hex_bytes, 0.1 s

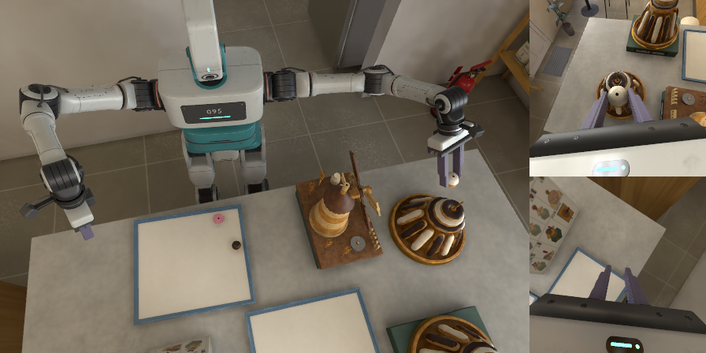R -475 890 283, -21 97 -15, -58 0 81, 32. L 583 908 457, 30 82 -48, -85 0 -53, 46. Base. Camera 1204, 1 89 45, 100 -2 0

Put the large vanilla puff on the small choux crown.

800800800800800800C068657F683B800800800A9D800800800
